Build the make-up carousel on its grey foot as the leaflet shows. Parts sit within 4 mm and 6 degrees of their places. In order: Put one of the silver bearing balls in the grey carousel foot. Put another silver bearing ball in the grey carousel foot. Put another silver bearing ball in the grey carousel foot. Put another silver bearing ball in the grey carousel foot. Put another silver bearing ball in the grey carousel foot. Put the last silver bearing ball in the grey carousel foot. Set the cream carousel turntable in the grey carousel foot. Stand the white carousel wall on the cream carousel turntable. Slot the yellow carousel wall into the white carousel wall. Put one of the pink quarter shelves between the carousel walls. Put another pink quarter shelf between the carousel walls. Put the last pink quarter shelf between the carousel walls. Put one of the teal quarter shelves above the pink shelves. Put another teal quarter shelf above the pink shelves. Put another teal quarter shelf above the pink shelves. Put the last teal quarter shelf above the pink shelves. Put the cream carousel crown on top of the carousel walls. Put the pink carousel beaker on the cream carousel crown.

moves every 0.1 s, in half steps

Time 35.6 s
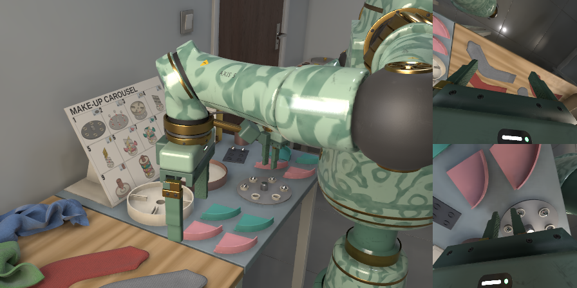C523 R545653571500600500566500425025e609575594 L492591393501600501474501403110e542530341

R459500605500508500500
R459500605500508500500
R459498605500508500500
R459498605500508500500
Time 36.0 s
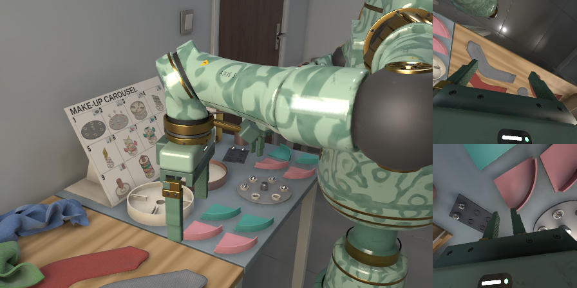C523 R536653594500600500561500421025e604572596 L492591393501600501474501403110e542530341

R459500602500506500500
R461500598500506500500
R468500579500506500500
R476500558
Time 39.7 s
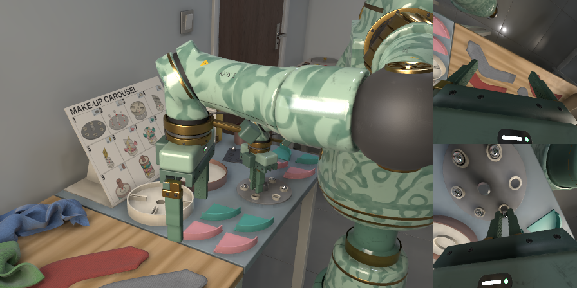C523 R533655532500600500557500418014e590593575 L492591393501600501474501403110e542530341

hold
R500510503
R500520506
R500522503
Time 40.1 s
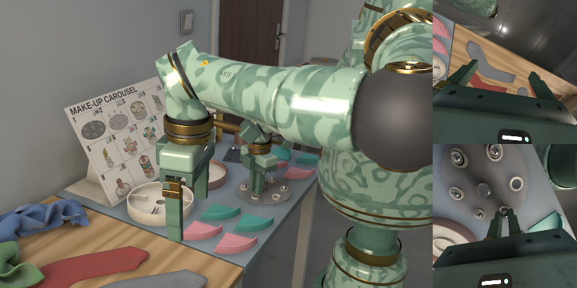C523 R533658532500600500557500418014e591594574 L492591393501600501474501403110e542530341

R501516502
R500508500
R500502500500500500511
R500500500
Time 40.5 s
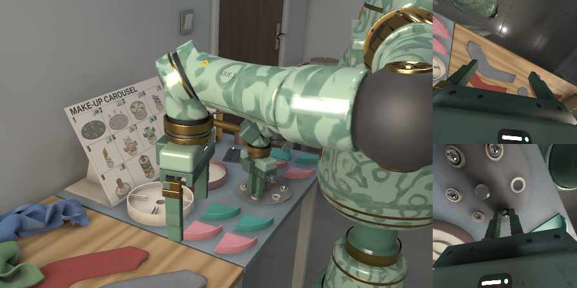C523 R533660532500600500557500418025e591594574 L492591393501600501474501403110e542530341

hold
hold
R500480500
R500462506
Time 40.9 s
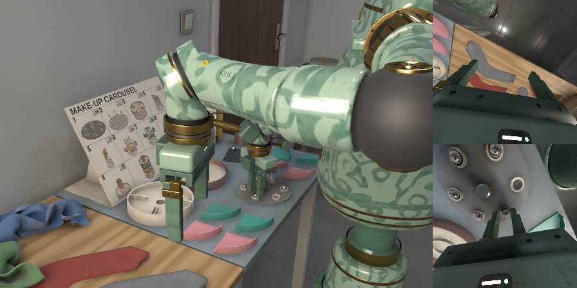C523 R533657532500600500557500418025e591594574 L492591393501600501474501403110e542530341

R494466532500504500500
R489480563500510500500
R485492590500518500500e516476534
R484498604500524500500
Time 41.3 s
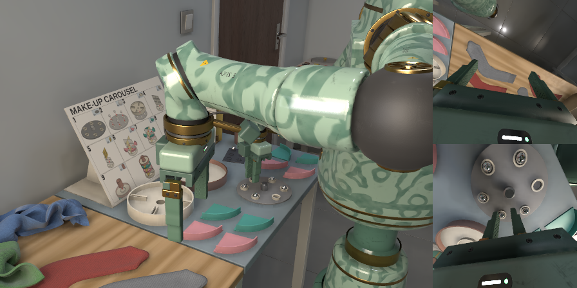C523 R530653547500600500548500412025e593589581 L492591393501600501474501403110e542530341

R483500608499526498500
R481500609500528500500
R481500609502528499500
R481498609502526499500
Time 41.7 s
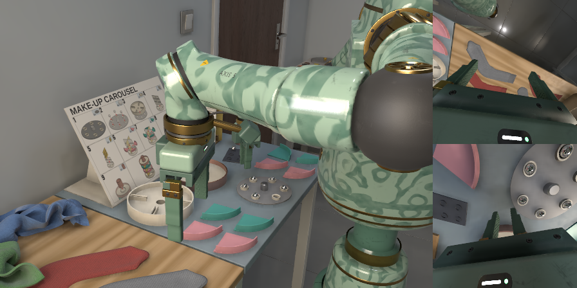C523 R526653571501600500529500404025e595583587 L492591393501600501474501403110e542530341

R481498609500526500500
R481500609500526500500
R481500609501526502500
R483498608501528502500
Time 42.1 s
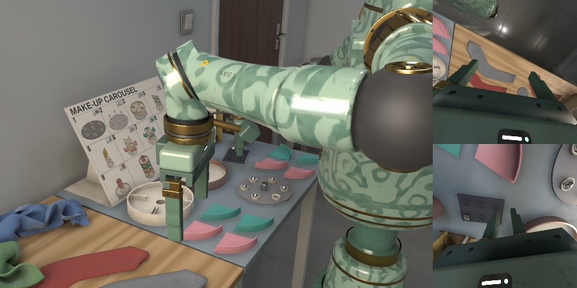C523 R522653595500600500510500400025e592579590 L492591393501600501474501403110e542530341

R481500606500526500500
R482500601502524499500
R486500581503520500500
R489500557501514502500
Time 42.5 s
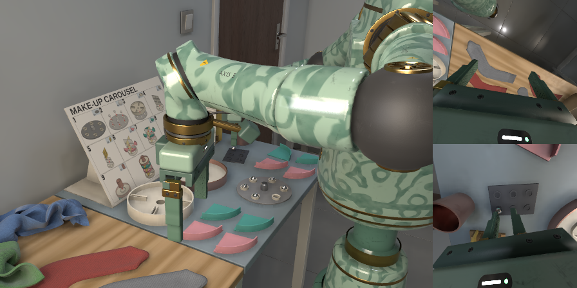C523 R519653615500600500493500400025e584577590 L492591393501600501474501403110e542530341

R494498529501508502500
R497498508
R500500500502500499500
hold
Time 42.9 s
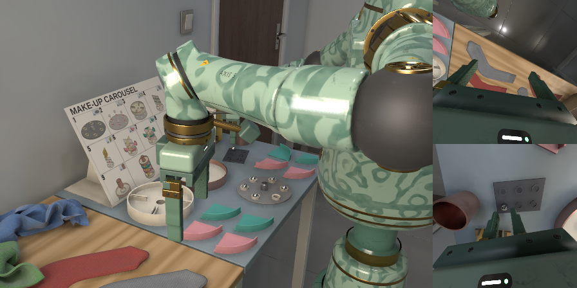C523 R518653617500600500490500400025e581577589 L492591393501600501474501403110e542530341

hold
R503518500
R504536502501502502500
R503536500
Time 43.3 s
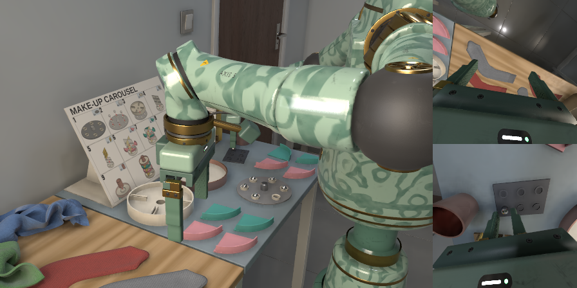C523 R519658618500600500490500401025e580578588 L492591393501600501474501403110e542530341

R502526499
R503514500
R502504499500500500475
hold
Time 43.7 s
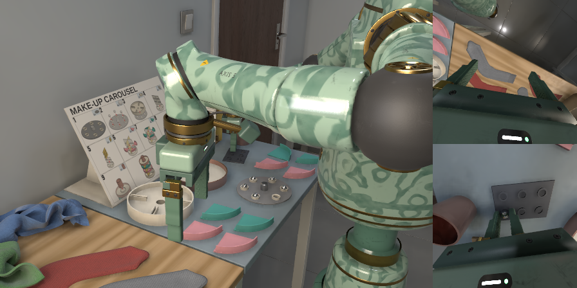C523 R519660618500600501490501401014e579579586 L492591393501600501474501403110e542530341

hold
hold
R500496500
R500480500
R502464496
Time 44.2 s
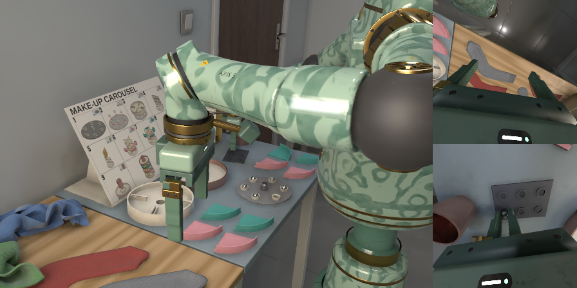C523 R519659617499600501490501401014e580579587 L492591393501600501474501403110e542530341

R512460471
R523466441
R533474413500500500500
R538482398
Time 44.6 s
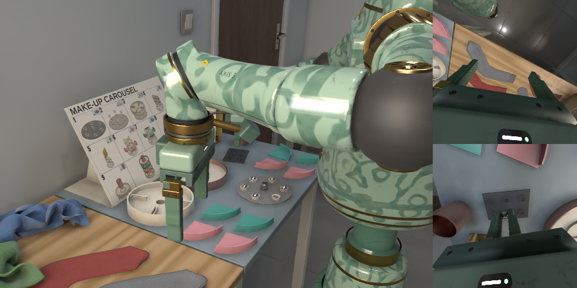C523 R523652606499600501490501401014e591577591 L492591393501600501474501403110e542530341

R540488391
R539492389
R539494389
R540496388
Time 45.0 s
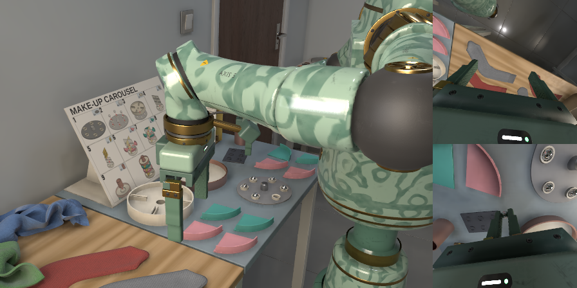C523 R531650582500600501490501401014e600577592 L492591393501600501474501403110e542530341

R540500388500500500500
R537506388
R536510389e511536470
R539512389
